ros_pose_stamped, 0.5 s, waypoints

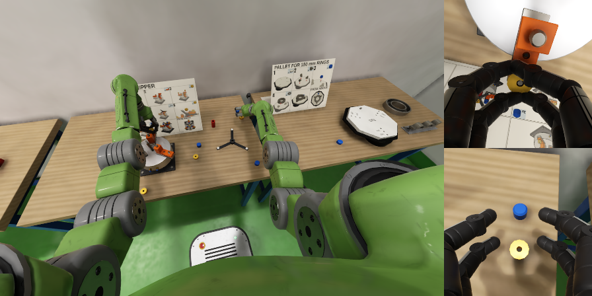R 798 -290 70, 76 14 -64, 17 -98 0, 45, tips 18 -31 146, 18 31 146, -18 31 146, -18 -30 146. L 686 243 129, 0 -1 -100, -21 98 -1, 0, tips 21 -2 141, 18 -9 146, -18 1 142, -18 7 144. Base. Camera 108 -15 724, 54 -11 -83, -21 -98 0
right_pose: {position: {x: 0.7983, y: -0.2902, z: 0.0703}, orientation: {x: -0.901, y: -0.079, z: -0.425, w: 0.038}}
right_gripper: {position: 0.0454}
right_thumb: {thumb_x: 0.0183, thumb_y: -0.0308, thumb_z: 0.1465}
right_index: {index_x: 0.0184, index_y: 0.0306, index_z: 0.1464}
right_middle: {middle_x: -0.0184, middle_y: 0.0306, middle_z: 0.1462}
right_ring: {ring_x: -0.0184, ring_y: -0.0304, ring_z: 0.1462}
left_pose: {position: {x: 0.6861, y: 0.2434, z: 0.1295}, orientation: {x: -0.105, y: 0.994, z: -0.005, w: 0.001}}
left_gripper: {position: 0.0000}
left_thumb: {thumb_x: 0.0209, thumb_y: -0.0018, thumb_z: 0.1411}
left_index: {index_x: 0.0184, index_y: -0.0092, index_z: 0.1458}
left_middle: {middle_x: -0.0184, middle_y: 0.0008, middle_z: 0.1423}
left_ring: {ring_x: -0.0184, ring_y: 0.0074, ring_z: 0.1443}
base: {forward: 0.0000, left: 0.0000, turn_left: 0.000}

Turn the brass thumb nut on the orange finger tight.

right_pose: {position: {x: 0.7967, y: -0.2906, z: 0.0714}, orientation: {x: -0.901, y: -0.078, z: -0.426, w: 0.038}}
right_thumb: {thumb_x: 0.0183, thumb_y: -0.0309, thumb_z: 0.1465}
right_index: {index_x: 0.0184, index_y: 0.0308, index_z: 0.1464}
right_middle: {middle_x: -0.0184, middle_y: 0.0308, middle_z: 0.1462}
right_ring: {ring_x: -0.0184, ring_y: -0.0305, ring_z: 0.1461}
left_pose: {position: {x: 0.6835, y: 0.2447, z: 0.1314}, orientation: {x: 0.330, y: 0.944, z: -0.001, w: 0.003}}
left_thumb: {thumb_x: 0.0188, thumb_y: 0.0052, thumb_z: 0.1452}
left_index: {index_x: 0.0184, index_y: -0.0039, index_z: 0.1444}
left_middle: {middle_x: -0.0184, middle_y: -0.0041, middle_z: 0.1448}
left_ring: {ring_x: -0.0184, ring_y: 0.0050, ring_z: 0.1449}
base: {forward: -0.0002, left: -0.0001, turn_left: 0.000}
